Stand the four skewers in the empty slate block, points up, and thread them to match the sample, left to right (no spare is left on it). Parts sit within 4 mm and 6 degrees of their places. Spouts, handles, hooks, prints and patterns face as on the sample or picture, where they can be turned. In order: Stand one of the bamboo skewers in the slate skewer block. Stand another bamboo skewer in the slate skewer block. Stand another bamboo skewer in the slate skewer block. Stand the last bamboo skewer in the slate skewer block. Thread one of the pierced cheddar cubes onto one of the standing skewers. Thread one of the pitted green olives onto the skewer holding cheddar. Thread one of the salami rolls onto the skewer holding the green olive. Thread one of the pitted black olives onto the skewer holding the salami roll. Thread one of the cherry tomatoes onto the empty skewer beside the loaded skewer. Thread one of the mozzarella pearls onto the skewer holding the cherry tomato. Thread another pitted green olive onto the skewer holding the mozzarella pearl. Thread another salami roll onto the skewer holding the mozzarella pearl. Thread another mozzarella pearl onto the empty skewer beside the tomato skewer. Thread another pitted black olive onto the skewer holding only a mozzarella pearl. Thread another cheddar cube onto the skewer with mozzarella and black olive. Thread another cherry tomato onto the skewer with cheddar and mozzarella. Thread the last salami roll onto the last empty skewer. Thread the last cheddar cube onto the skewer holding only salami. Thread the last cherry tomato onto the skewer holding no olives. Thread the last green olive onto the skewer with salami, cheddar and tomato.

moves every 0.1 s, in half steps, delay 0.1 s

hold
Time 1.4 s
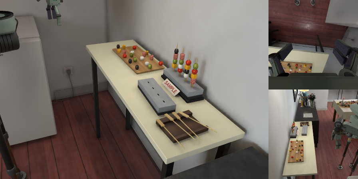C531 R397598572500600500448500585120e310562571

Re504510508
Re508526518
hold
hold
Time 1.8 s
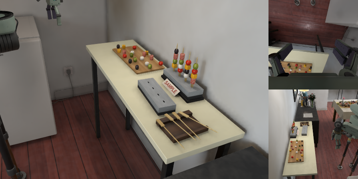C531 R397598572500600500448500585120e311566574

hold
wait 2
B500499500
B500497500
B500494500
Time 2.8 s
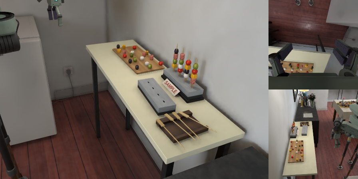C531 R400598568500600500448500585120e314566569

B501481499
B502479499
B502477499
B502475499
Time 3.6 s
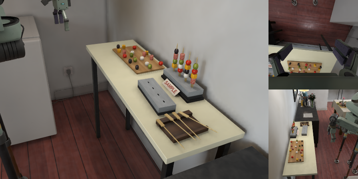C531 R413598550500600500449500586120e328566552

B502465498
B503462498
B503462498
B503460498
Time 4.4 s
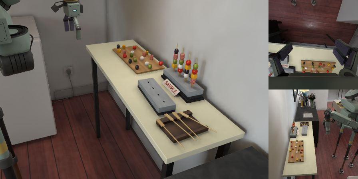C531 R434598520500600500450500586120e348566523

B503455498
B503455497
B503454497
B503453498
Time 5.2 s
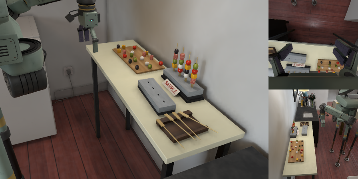C531 R457598486500600500451500587120e372566490

B504454498
B503455498
B503457498
B503457498
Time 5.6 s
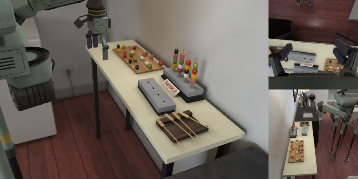C531 R468598469500600500452500588120e383566474

B503457498
B503459497
B502461497
B502462498
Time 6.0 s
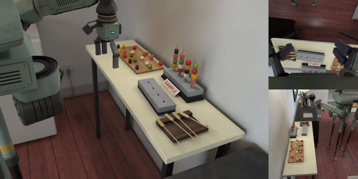C531 R479598453500600500452500588120e394565459

B503463499
B503465498
B502468498
B502470498
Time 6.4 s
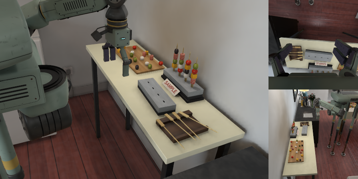C531 R488598440500600500453500588120e402566446

B502471499
B502473499
B502475499
B502478499
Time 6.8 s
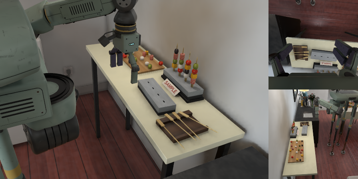C531 R494598430500600500453500588120e409566436

B501480499
B501482499
B501485499
B501488499
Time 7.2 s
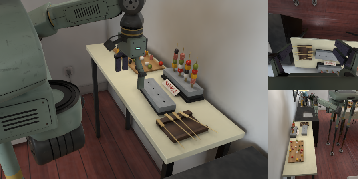C531 R499598423500600500453500588120e413566429

B501490499
B501492500
B500495500
hold
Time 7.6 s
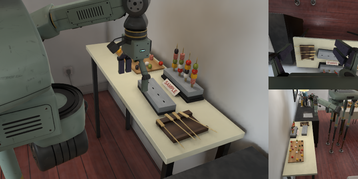C531 R501598420500600500453500589120e415566426

hold
hold
hold
hold
R508504501499492502460
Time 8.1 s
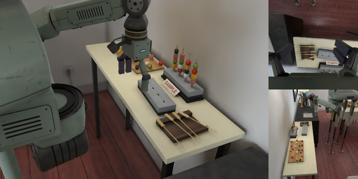C531 R501598420500600500454500589120e415566426

R516508504498484506460
R526512505499474508460
R532516505498468510460e538482512
R534516506497464509460e546488515
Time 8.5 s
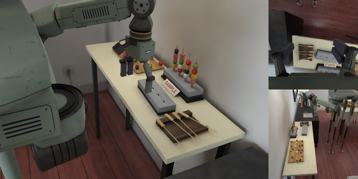C531 R505600420495600499441498581105e422561428

R533516508495464509460e546500519
R533516508495466509460e547510523
R536518507495466509460e546506519
R534518506495464509460e540498512
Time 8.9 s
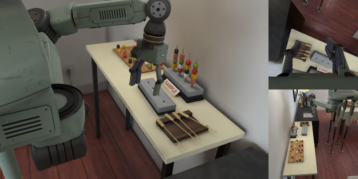C531 R512603422489599493422496563068e432562432

R534518506495464509462e539506514
R534518506494466506500
R533518508494466506500
R533516508494464506500
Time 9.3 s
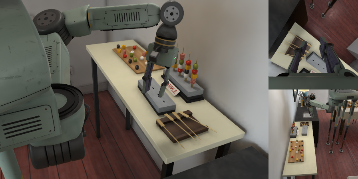C531 R519607423486598484409494540032e440563435

R531516507492464505500
R531516507490466505500
R531516507490466503500
R534518506490464503500
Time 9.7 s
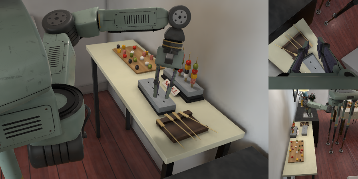C531 R526611425487596474402491516026e445564436

R533518508490464503500
R531520507490464503500
R531522507490464503500e511506504
R531522507491466501500
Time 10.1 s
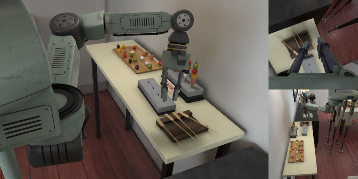C531 R533615427493593464401488489026e449566437

R531524507489466500500
R530528506489464500500
R530530506490464498500
R530538506490464498500
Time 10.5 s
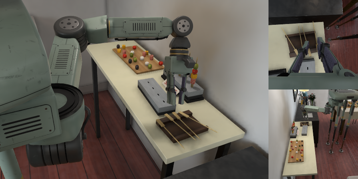C531 R540620428502590456407486465026e450570439

R530546506491468497500
R519540505494478498500
R508530501498490499500
R503518499500496500500
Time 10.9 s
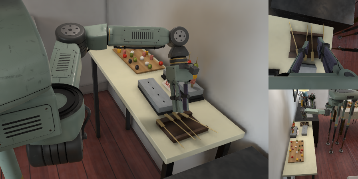C531 R545629429512587453416484448026e449575440

R500508500
hold
R500500500
hold
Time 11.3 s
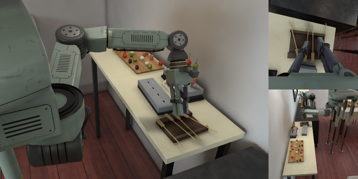C531 R545631429513587453416484448026e449575440

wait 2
R500504500506500502491
R501510498511502506500
R501516496517504511500e522466491
R500520494524504515500e529462489
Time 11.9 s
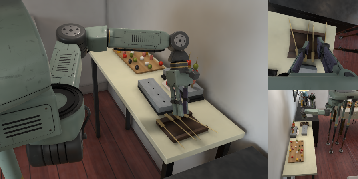C531 R545632429510590457416484448019e451572440

R499524491528504517500e534476493
R500524494530506517500e539490497
R500526494529506519500e540500500
R501528492528504517500e540504500
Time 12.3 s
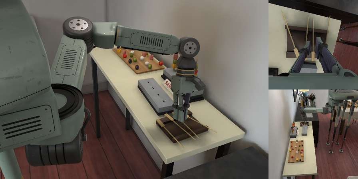C531 R545637428496597477416484448017e459569439

R500530494523504513500e532502499
R498530495516504510500
R497526497
R496520499502500501500
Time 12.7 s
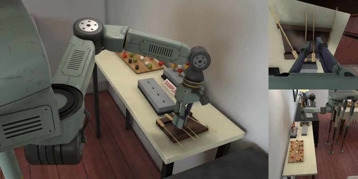C531 R545644426487599491416484448017e464569439

R498512499
hold
hold
R500500500500500500483
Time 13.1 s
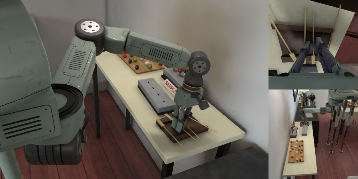C531 R545646426487599492416484448017e464570439

hold
hold
hold
hold
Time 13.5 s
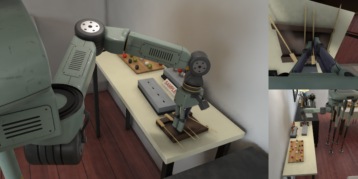C531 R545646426487599492416484448002e464570439

hold
hold
hold
hold
